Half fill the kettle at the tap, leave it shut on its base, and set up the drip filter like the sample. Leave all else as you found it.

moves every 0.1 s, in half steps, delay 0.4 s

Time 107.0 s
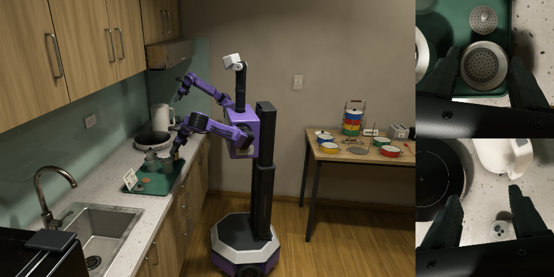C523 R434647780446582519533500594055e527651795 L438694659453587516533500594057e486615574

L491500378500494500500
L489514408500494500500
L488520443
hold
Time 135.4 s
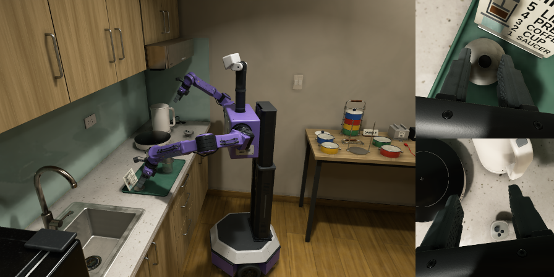C523 R434647780446582519533500594055e527651795 L396716586447585495491500600034e492637550

hold
hold
hold
hold
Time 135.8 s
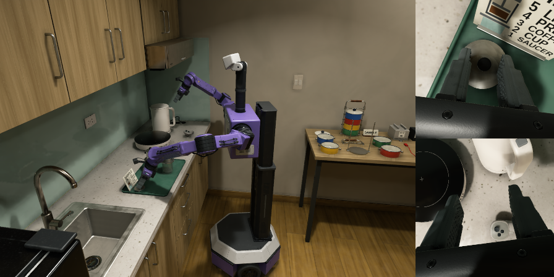C523 R434647780446582519533500594055e527651795 L396716586447584495491500600034e492637550

hold
L501500498500500500494
hold
L500500500500500500494
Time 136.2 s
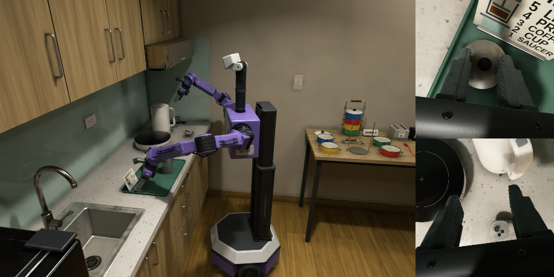C523 R434647780446582519533500594055e527651795 L396716586447584495491500600034e492637550

hold
L500500500500500500494
hold
L500500500500500500494
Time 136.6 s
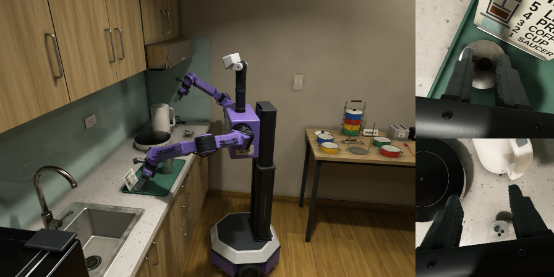C523 R434647780446582519533500594055e527651795 L396716586447585495491500600024e492637550

hold
L500500500500500500495
hold
L500492500500500500495
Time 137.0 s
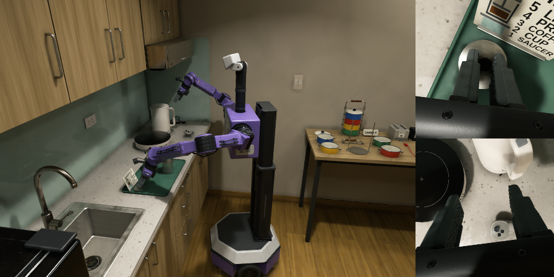C523 R434647780446582519533500594055e527651795 L396716586447584495491500600015e492637550

L502468501
L508438508500502500500
L524410525500504500500
L541394546500508500500
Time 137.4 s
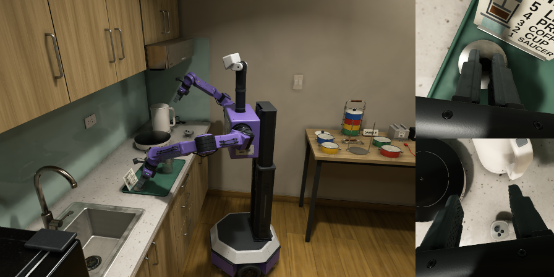C523 R434647780446582519533500594055e527651795 L396716586447585495491500600015e492637550

L558386563500510500500
L567384574500512500500
L573386582501512498500
L578392587501514498500
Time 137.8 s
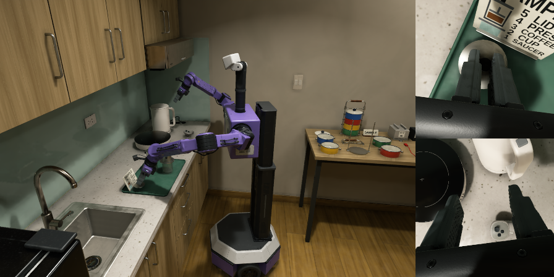C523 R434647780446582519533500594055e527651795 L398705589446584496492500600015e495632549

L583404593501514498500
L589418600498516499500
L595440608500518500500
L601460612500518500500
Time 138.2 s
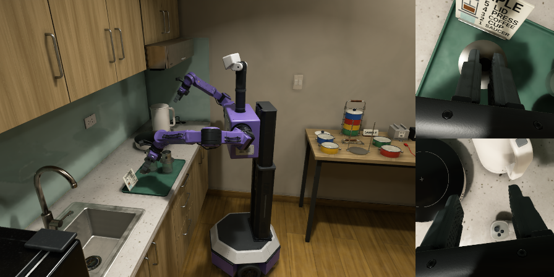C523 R434647780446582519533500594055e527651795 L407690599446584499498500600015e501624548

L602480614501518498500
L596494606501516498500
L572510587501514498500
L547518564500510500500
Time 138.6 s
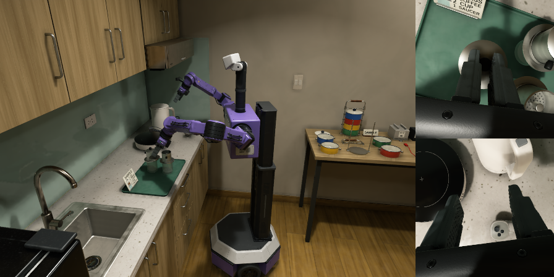C523 R434647780446582519533500594055e527651795 L422677616446584504507500600015e504618549

L523518537
L510512517500504500500
hold
hold
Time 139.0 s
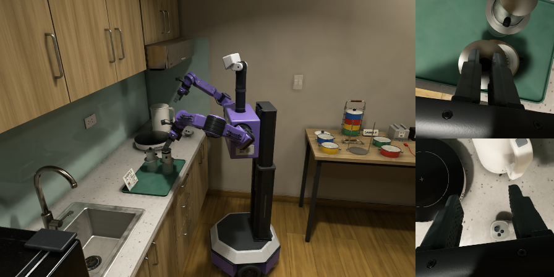C523 R434647780446582519533500594055e527651795 L434677629447584507514500599015e502614553

hold
hold
hold
hold
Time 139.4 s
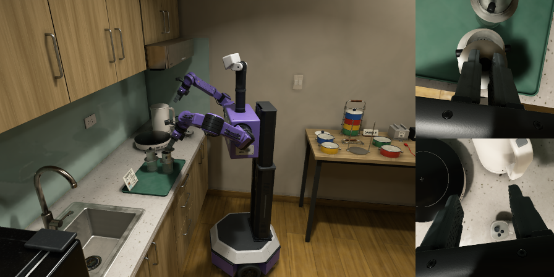C523 R434647780446582519533500594055e527651795 L436679632447584509516500599015e501614554

hold
hold
hold
hold
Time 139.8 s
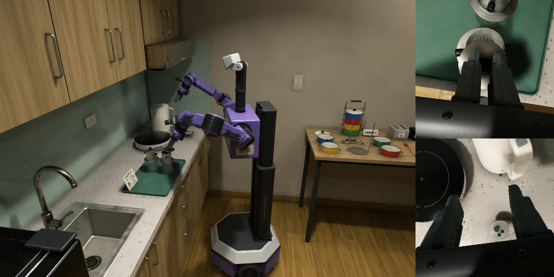C523 R434647780446582519533500594055e527651795 L436679633447584509516500599015e501614554

hold
hold
L481504503
L464510505
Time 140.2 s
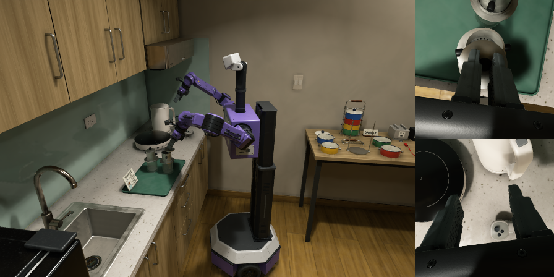C523 R434647780446582519533500594055e527651795 L436679632447584509516500599015e501614554

L461516506
L470520504
L484520504
L494520500
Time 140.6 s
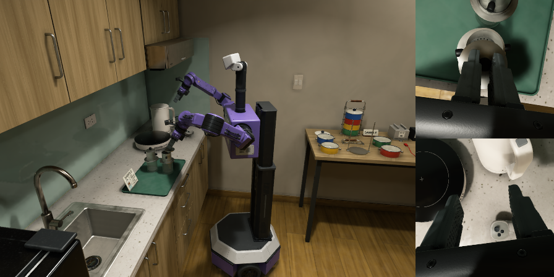C523 R434647780446582519533500594055e527651795 L434679633447584508516500599015e500614555

hold
hold
L500504500
hold
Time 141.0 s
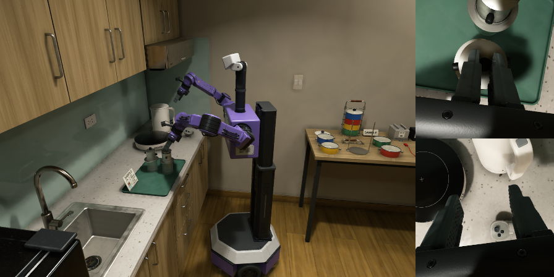C523 R434647780446582519533500594055e527651795 L430682633447585508516500599015e498616557

hold
hold
L500500500500500500530
hold
